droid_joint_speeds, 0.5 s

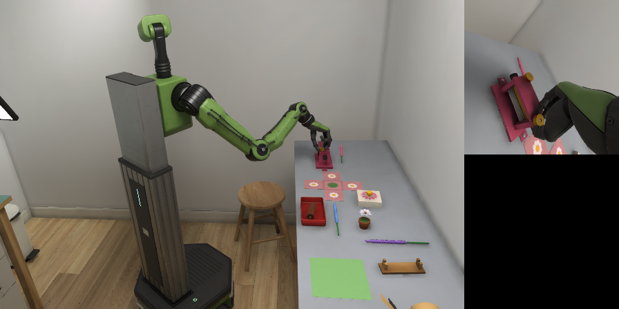R joints 31 29 88 -88 12, 583 -437 103, -13 -27 -95, 90 -43 0, 23, tips 15 27 124, 24 65 125, 6 64 126, -10 40 66. Torso joints 681. Base. Camera -822 -1332 872, 61 66 -43, 71 -70 -6

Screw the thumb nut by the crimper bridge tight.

[0.00, 0.00, 0.00, 0.00, 0.00, 0.97, 0.006, 0.062, -0.024, -0.004, -0.031, -0.011, -0.002, -0.026, -0.015, 0.000, 0.000, -0.006, 0.000, 0.000, 0.000, 0.000]
